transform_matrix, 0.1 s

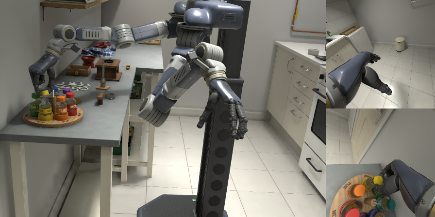R 631 218 129, 0 0 -100, 67 74 0, 14, tips 16 26 124, 15 65 125, 7 45 63, -10 43 56, -22 41 51. L 63 647 184, 24 34 -91, 64 -76 -12, 96, tips 15 12 123, 21 -106 124, 4 -106 125, -13 -107 122, -28 -104 102. Base. Camera 289 1512 546, -8 -94 -34, -100 6 7
right matrix: -0.743 0.669 -0.005 0.631 0.670 0.743 -0.001 0.218 0.003 -0.004 -1.000 0.129; gripper: 0.014; thumb: 0.016 0.026 0.124; index: 0.015 0.065 0.125; middle: 0.007 0.045 0.063; ring: -0.010 0.043 0.056; little: -0.022 0.041 0.051
left matrix: 0.733 0.639 0.235 0.063 0.553 -0.760 0.340 0.647 0.396 -0.119 -0.910 0.184; gripper: 0.096; thumb: 0.015 0.012 0.123; index: 0.021 -0.106 0.124; middle: 0.004 -0.106 0.125; ring: -0.013 -0.107 0.122; little: -0.028 -0.104 0.102
base: 0.000 0.000 0.000

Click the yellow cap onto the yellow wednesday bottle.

right matrix: -0.742 0.671 0.001 0.632 0.671 0.742 0.002 0.216 0.000 0.002 -1.000 0.125; gripper: 0.000; thumb: 0.016 0.038 0.121; index: 0.017 0.052 0.122
left matrix: 0.733 0.638 0.235 0.063 0.553 -0.760 0.341 0.646 0.396 -0.120 -0.910 0.185
